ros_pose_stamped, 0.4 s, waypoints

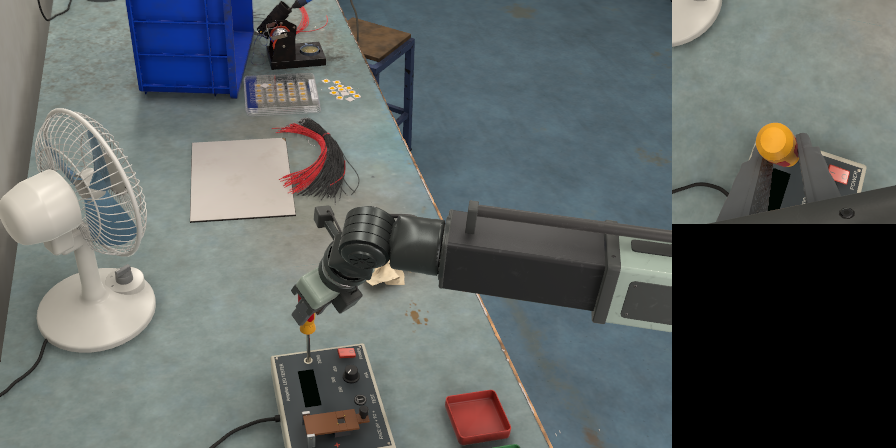R 748 -383 925, 24 -42 -88, -86 -51 1, 25. Camera 903 559 1854, -16 -77 -62, -98 20 1
pose: {position: {x: 0.7481, y: -0.3829, z: 0.9252}, orientation: {x: 0.841, y: -0.481, z: 0.214, w: 0.127}}
gripper: {position: 0.0249}

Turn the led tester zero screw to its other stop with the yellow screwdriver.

pose: {position: {x: 0.7483, y: -0.3832, z: 0.9233}, orientation: {x: 0.839, y: -0.484, z: 0.218, w: 0.122}}
gripper: {position: 0.0000}
